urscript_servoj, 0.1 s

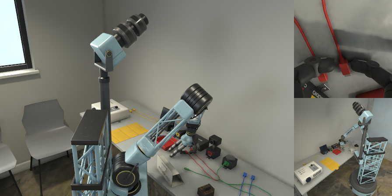R joints -4 39 51 117 -42 39 -105, 474 430 803, -1 12 -99, -100 -9 0, 26, tips 0 -26 157, 30 125 157, 0 24 159, -30 125 157. Torso joints 371. Base. Camera 126 -955 1794, 3 93 -38, 100 -2 2
servoj([-0.0626, 0.6889, 0.8915, 2.0346, -0.7252, 0.6723, -1.8383])
rq_move(211)
set_thumb([0.000, -0.026, 0.157])
set_index([0.030, 0.125, 0.157])
set_middle([0.000, 0.024, 0.159])
set_ring([-0.030, 0.125, 0.157])
set_torso([0.371])
set_base([0.000, 0.000, 0.0000])

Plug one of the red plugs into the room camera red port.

servoj([-0.0663, 0.6919, 0.8874, 2.0357, -0.7293, 0.6680, -1.8355])
rq_move(209)
set_thumb([0.000, -0.026, 0.158])
set_index([0.030, 0.124, 0.157])
set_middle([0.000, 0.024, 0.160])
set_base([0.000, 0.000, 0.0001])
